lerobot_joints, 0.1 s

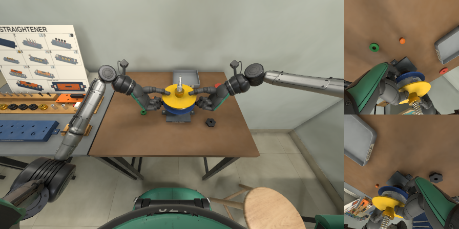R joints 98 59 -108 102 136 -47 106, 487 -78 917, 0 100 -7, -1 -7 -100, 21, tips 15 22 124, 15 71 125, 6 45 62, -10 43 56, -22 42 51. L joints 34 24 -20 103 76 -90 128, 487 24 918, 1 -100 -8, 1 -8 100, 20, tips 15 -23 124, 15 -72 125, 6 -44 74, -10 -40 66, -22 -39 60. Torso joints 226. Base. Head 0 45. Camera 143 0 1267, 60 0 -80, 0 -100 0
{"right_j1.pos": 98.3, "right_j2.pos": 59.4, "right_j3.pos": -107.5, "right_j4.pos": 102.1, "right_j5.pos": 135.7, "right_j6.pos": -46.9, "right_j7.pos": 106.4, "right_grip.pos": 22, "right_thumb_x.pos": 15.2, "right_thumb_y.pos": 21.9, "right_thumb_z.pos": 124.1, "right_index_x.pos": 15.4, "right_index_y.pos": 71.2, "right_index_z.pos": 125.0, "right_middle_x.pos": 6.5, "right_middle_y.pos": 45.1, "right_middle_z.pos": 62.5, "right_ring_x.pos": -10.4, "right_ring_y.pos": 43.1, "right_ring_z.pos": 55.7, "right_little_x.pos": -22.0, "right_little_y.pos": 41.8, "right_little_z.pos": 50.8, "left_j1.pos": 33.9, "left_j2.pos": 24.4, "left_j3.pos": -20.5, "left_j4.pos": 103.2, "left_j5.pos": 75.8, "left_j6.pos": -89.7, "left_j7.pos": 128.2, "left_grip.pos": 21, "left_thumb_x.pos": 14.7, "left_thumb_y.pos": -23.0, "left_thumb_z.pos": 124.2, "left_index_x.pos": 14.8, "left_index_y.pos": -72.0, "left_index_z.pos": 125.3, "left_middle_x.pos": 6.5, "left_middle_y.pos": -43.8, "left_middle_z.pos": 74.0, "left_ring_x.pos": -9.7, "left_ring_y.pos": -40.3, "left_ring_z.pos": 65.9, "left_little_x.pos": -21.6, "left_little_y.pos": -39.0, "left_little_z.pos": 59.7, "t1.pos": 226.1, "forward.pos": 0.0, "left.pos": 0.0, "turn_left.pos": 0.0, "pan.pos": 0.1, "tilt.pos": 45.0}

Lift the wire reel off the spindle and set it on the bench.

{"right_j1.pos": 102.1, "right_j2.pos": 60.2, "right_j3.pos": -109.0, "right_j4.pos": 103.6, "right_j5.pos": 136.6, "right_j6.pos": -47.6, "right_j7.pos": 107.8, "right_grip.pos": 5, "right_thumb_x.pos": 15.2, "right_thumb_y.pos": 32.4, "right_thumb_z.pos": 122.2, "right_index_x.pos": 16.4, "right_index_y.pos": 61.3, "right_index_z.pos": 122.8, "right_middle_x.pos": 6.5, "right_middle_y.pos": 45.0, "right_middle_z.pos": 62.8, "right_ring_x.pos": -10.6, "right_ring_y.pos": 43.5, "right_ring_z.pos": 55.5, "right_little_x.pos": -21.5, "right_little_y.pos": 41.7, "right_little_z.pos": 50.8, "left_j1.pos": 35.4, "left_j2.pos": 24.5, "left_j3.pos": -19.9, "left_j4.pos": 104.7, "left_j5.pos": 76.6, "left_j6.pos": -91.2, "left_j7.pos": 130.5, "left_grip.pos": 3, "left_thumb_x.pos": 15.6, "left_thumb_y.pos": -36.2, "left_thumb_z.pos": 121.4, "left_index_x.pos": 16.3, "left_index_y.pos": -60.2, "left_index_z.pos": 122.6, "left_middle_x.pos": 6.4, "left_middle_y.pos": -43.9, "left_middle_z.pos": 73.8, "left_ring_x.pos": -9.8, "left_ring_y.pos": -40.5, "left_ring_z.pos": 65.6, "left_little_x.pos": -21.4, "left_little_y.pos": -39.0, "left_little_z.pos": 59.8, "t1.pos": 226.0, "forward.pos": -0.1, "left.pos": -0.1, "turn_left.pos": 0.0, "pan.pos": 0.1, "tilt.pos": 44.9}
